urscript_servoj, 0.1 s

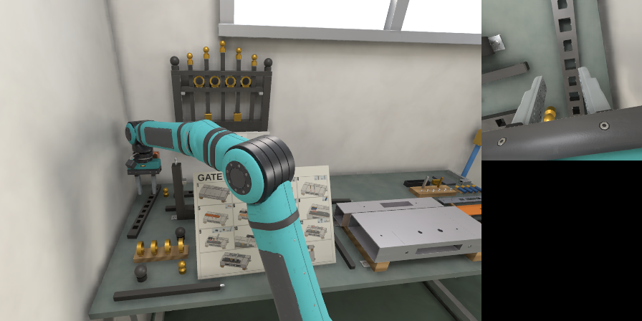R joints -17 20 82 6 85 39, 789 248 87, -15 6 -99, 38 92 -1, 41. Base. Camera -70 323 615, 78 -44 -44, -47 -88 3
servoj([-0.2992, 0.3527, 1.4283, 0.0992, 1.4848, 0.6791])
rq_move(159)
set_base([0.000, 0.000, 0.0000])

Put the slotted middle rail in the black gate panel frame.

servoj([-0.3012, 0.3787, 1.4302, 0.1159, 1.4555, 0.7473])
set_base([0.000, 0.000, 0.0001])
